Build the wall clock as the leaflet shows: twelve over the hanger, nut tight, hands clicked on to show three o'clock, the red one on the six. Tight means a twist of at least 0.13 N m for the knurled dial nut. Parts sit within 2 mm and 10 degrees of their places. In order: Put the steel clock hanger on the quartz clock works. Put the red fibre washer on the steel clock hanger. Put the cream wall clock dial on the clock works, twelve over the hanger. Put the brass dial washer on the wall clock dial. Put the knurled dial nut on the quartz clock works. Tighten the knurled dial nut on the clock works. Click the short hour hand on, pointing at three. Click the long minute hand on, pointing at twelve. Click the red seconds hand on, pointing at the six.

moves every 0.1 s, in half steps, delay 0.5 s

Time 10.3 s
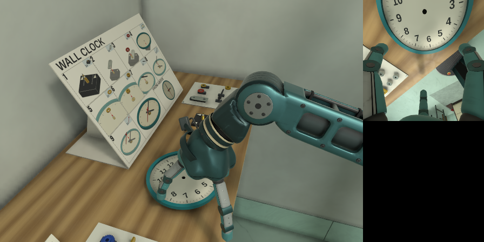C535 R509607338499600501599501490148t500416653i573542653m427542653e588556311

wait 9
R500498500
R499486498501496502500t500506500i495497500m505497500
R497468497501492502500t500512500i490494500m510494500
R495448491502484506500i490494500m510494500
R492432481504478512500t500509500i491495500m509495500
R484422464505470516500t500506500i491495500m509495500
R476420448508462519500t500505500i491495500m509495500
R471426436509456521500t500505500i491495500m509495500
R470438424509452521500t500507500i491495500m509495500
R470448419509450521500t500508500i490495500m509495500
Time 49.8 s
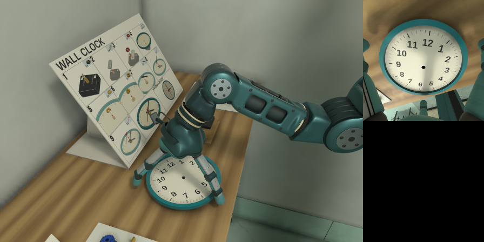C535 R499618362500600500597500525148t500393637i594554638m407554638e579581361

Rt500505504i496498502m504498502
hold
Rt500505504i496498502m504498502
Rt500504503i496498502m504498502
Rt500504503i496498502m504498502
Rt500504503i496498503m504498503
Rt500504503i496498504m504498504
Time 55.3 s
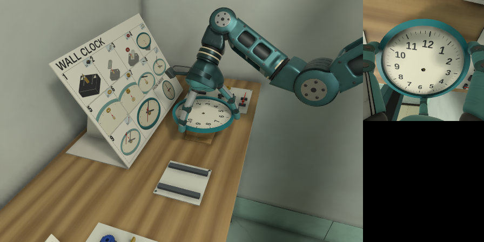C535 R514608411500600500564500577148t500407647i581547647m419547647e577571389

Ri488490506m512491506
R500502500t500511504i488490506m512491506
R500508500i488490506m512491506
R500510500i488490506m512491506
R500508500i488490506m512491506
R502504499499500498500i488490506m512491506
Ri488490506m512491506
Ri488490506m512491506
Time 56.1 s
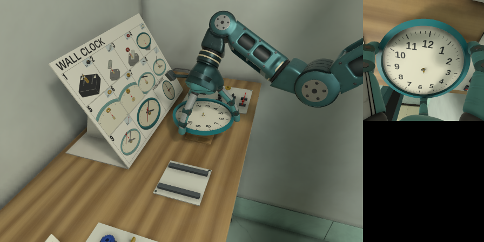C535 R514609411500600500564500577148t500407647i581547647m419547647e577572389

Ri488490506m512491506
Rt500508503i491493504m509493504
Rt500503501i497498502m503498502
Rt500499500i501500500m499500500
Rt500499499i501501499m499501499
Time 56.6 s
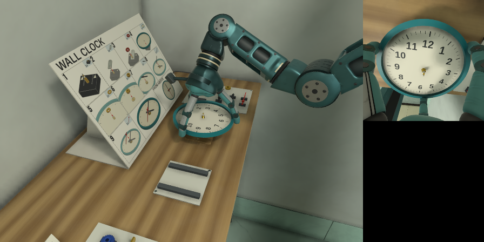C535 R514610411500600500564500576148t500408647i581547647m419547647e577572389

Rt500498499i501501499m499501499
Rt500498498i502501498m498501498
Rt500494496i505503496m495503496
Rt500488491i510506493m490506493
Rt500488491i510506493m490506493
hold
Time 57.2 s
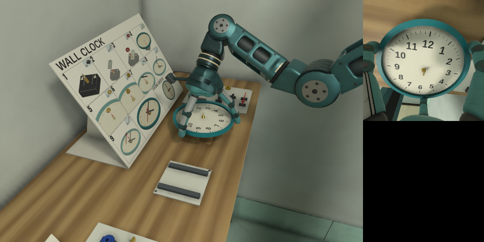C535 R514610411500600500564500577148t500406646i583548646m417548646e577572389

hold
hold
hold
hold
R500494500
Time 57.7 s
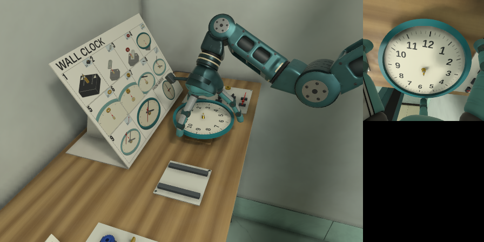C535 R514610411500600500564500577148t500395638i591553640m409553640e577572389

R500486500
R500476500
R500470500
R498472501
R501482502
R500492500
R500496500
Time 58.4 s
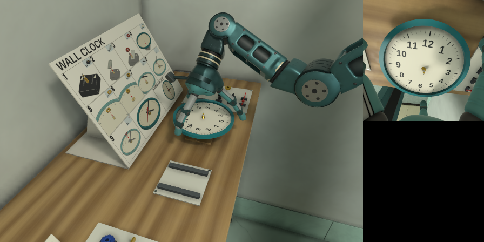C535 R514609411500600500564500577148t500392635i594554638m406554638e577572389

hold
hold
hold
Rt500503503i497499502m502499502
Rt500511509i491495507m509495507
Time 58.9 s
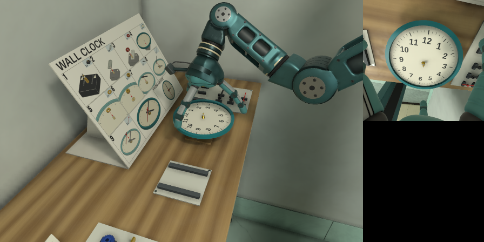C535 R514604411500600500564500576148t500392635i594554638m406554638e575570390

Rt500519514i483490512m517490512
Rt500520514i482489513m519489513
Rt500515509i486492509
hold
Rt500503501
hold
R501498502501502502500t500502500i497498500m503498500
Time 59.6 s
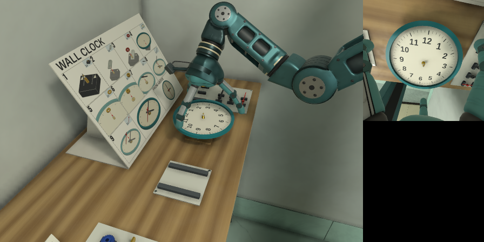C535 R514603411500600500564500577148t500401643i587550643m413550643e575570390

R502488506502504503500t500508500i492495500m508496500
R503478515503508505500t500511500i489494500m510494500
R506470534507518515500t500511500i489494500m510494500
R508468557511526524500t500508500i489494500m510494500
R509474573515534531500t500506500i489494500m510494500
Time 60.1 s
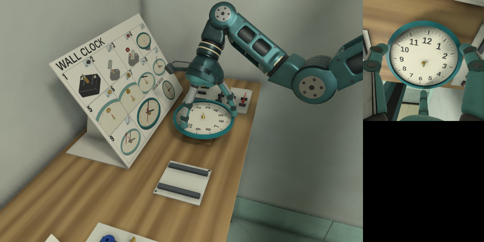C535 R514603411500600500564500576148t500416652i573542652m427542652e575570390

R510482582516540535500t500505500i489494500m510494500
R510490586513548532500t500506500i489494500m510494500
R511492591507552526500t500507500i489494500m510494500
R509496594501554521500t500508500i489494500m510494500
R508502597493556514500t500509500i489494497m510494500
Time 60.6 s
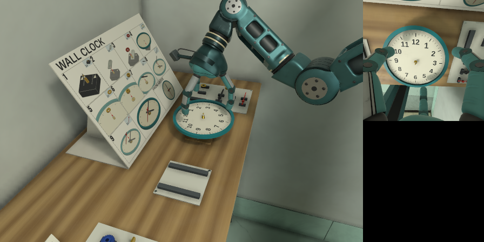C535 R514598418490599505573504568123t500430653i560535652m440535653e579572391

R505506597486556504500t500509500i490494492m510494495
R505508597481554496500t500509500i490494488m510494490
R503512593474548486500t500508500i489494487m510494486
R501516587470542479500t500511495i490494491m510494488
R502522573473534480500t500512491i491495495m510494492
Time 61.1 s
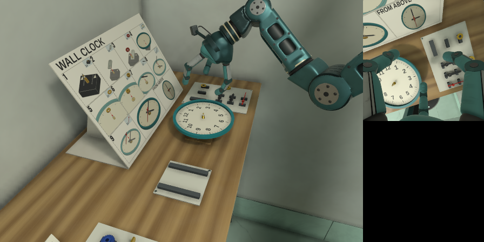C535 R517595444472593523594521528089t500441653i542524652m456525653e589576394

R502526558476526482500t500512489i492495499m509495497
R503528541483520485500t500512488i495497500m505497499
R503526527489514490500t500511492i496497500m504497500
R501524513494508494500t500509495m504498500
R500512504498504497500t500506499
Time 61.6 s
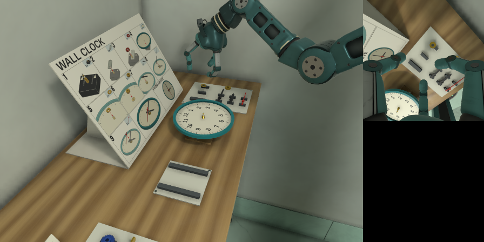C535 R518598468489599511597513481054t500456650i526515637m472516638e580559410

Rt500505500
R499500498t500504500
Rt500503499i498499499m502499499
Rt500505497i494496496m506496496
R500504500t500501499i499499499m501499499
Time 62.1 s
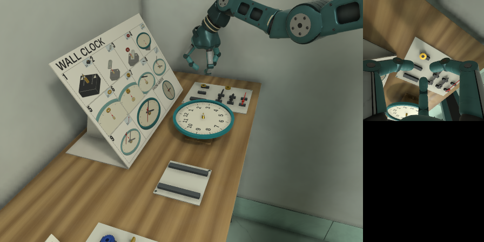C535 R519605476500600499594500467030t500473637i518511637m481511637e576544418

R500516500t500504498i495497497m505497497e502520499
R500530500t500500501i503502502m497502502e502536499
R500538500e502544499
R500530500t500499502e500532500
R500516500e502518499
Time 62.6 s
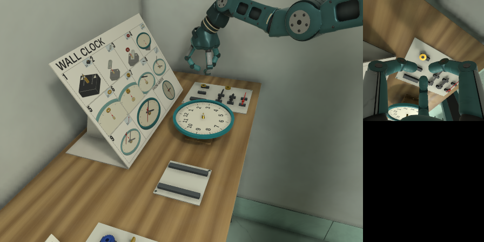C535 R519605476500600500594500467020t500479635i515509635m485509635e576544418

Re500502500
hold
hold
hold
hold
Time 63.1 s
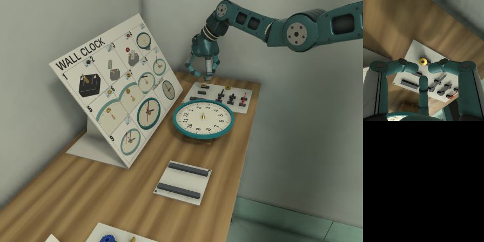C535 R519612476500600499594499467023t500480636i517510636m483510636e576553418

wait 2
R499506498
R499516498501500502500
R497522499
R498526501
R500522500
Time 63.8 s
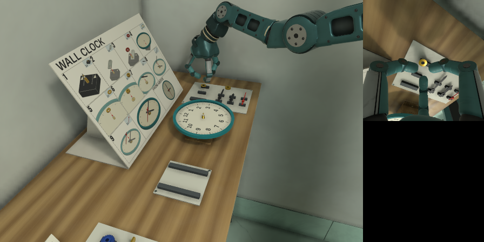C535 R519612476500600500594500467024t500480637i517510636m483510636e576552418

R500518500
R500512500
R500508500
hold
hold
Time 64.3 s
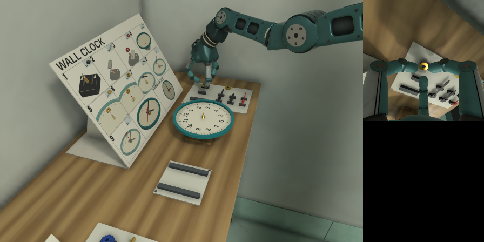C535 R519618475500600500594500467024t500480637i517510636m483510636e575552418

hold
Rt500506500i496498501m504498501
hold
Ri496498500m504498500
Rt500504500i495497500m505497500
Rt500504500i495497500m505497500
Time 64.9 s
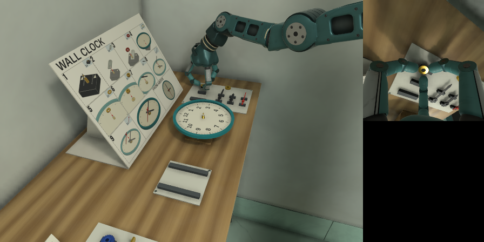C535 R518620475500600500594500467024t500480637i517510636m483510636e575551418

Rt500500499i499499499m501499499
R500502500t500501497i497498496m503498496
Rt500502497i495497495m505497495
Ri495497496m505497496
Rm504497497
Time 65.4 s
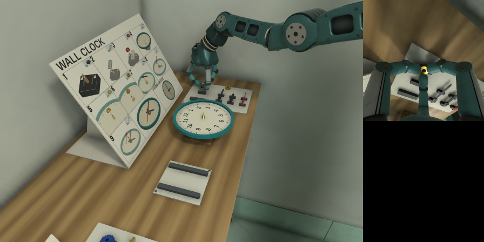C535 R518619475500600500594500467013t500486637i513508638m487508638e575551418

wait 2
R500490500
R500480500501498502500
R500468493506496506500
R500458486510496508500
R500456474515496512500
